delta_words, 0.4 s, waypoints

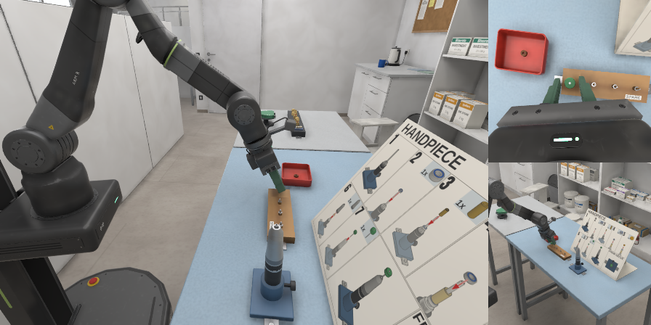R 94 355 579, 43 90 4, 8 1 -100, 36. Camera 1254, 0 45 89, 100 0 0

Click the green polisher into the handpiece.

R down 6
